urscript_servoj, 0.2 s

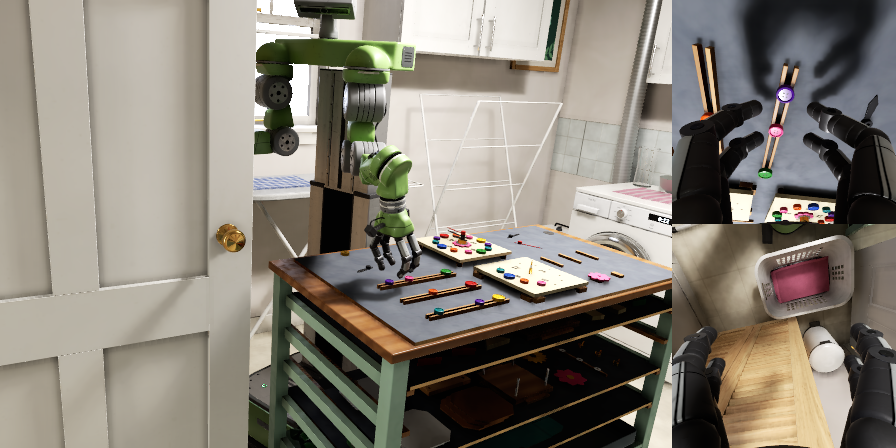R joints 20 -14 89 42 72 -162 -8, 477 -339 104, 0 0 -100, 49 87 0, 126, tips 18 -74 147, 18 74 147, -18 74 147, -18 -74 147. L joints 47 -9 95 18 45 -141 88, 341 531 61, -19 3 -98, -13 -99 0, 43, tips 18 30 146, 18 -29 146, -18 -29 146, -18 29 146. Torso joints 730. Base. Camera 1425 1238 522, -74 -62 -27, -65 76 6
servoj([0.3443, -0.2400, 1.5584, 0.7369, 1.2594, -2.8220, -0.1412]) # right
rq_move(0) # right
set_thumb([0.018, -0.074, 0.147]) # right
set_index([0.018, 0.074, 0.147]) # right
set_middle([-0.018, 0.074, 0.147]) # right
set_ring([-0.018, -0.074, 0.147]) # right
servoj([0.8156, -0.1629, 1.6515, 0.3158, 0.7889, -2.4647, 1.5383]) # left
rq_move(168) # left
set_thumb([0.018, 0.030, 0.146]) # left
set_index([0.018, -0.029, 0.146]) # left
set_middle([-0.018, -0.029, 0.146]) # left
set_ring([-0.018, 0.029, 0.146]) # left
set_torso([0.730])
set_base([0.000, 0.000, 0.0000])

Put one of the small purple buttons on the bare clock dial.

servoj([0.3448, -0.2408, 1.5588, 0.7373, 1.2602, -2.8220, -0.1415]) # right
servoj([0.8188, -0.1618, 1.6556, 0.3104, 0.7998, -2.4655, 1.5411]) # left
rq_move(167) # left
set_index([0.018, -0.030, 0.146]) # left
set_base([0.000, 0.000, -0.0004])
